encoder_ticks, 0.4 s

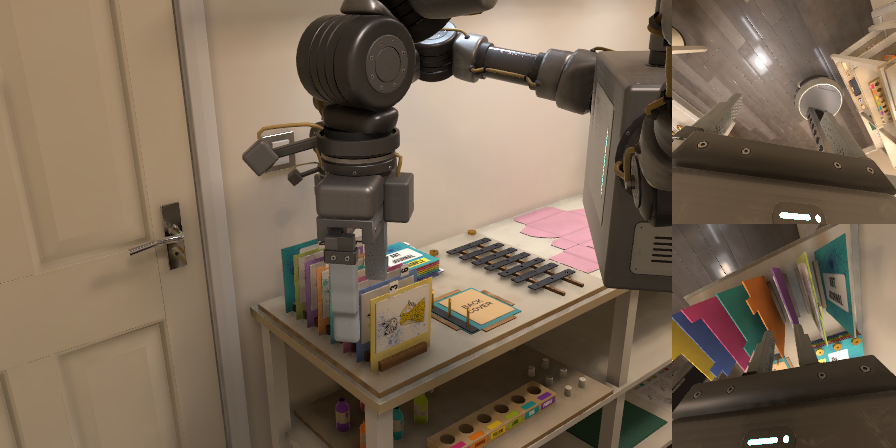R joints 103 21 -121 78 -67 18 -75, 610 -235 1006, 0 0 -100, 67 -75 0, 28. L joints -7 134 10 112 -71 39 126, 384 501 1247, 0 0 -100, 0 -100 0, 110. Torso joints 812. Base. Camera 258 1029 1521, 25 -90 -35, -97 -25 -4
3225,2286,670,2935,1289,2248,1200,28,1963,3568,2163,3322,1245,2494,3480,110,812,0,0,2048

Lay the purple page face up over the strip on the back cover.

3204,2235,631,2827,1314,2294,1061,28,1964,3568,2163,3323,1245,2495,3481,110,812,0,0,2048
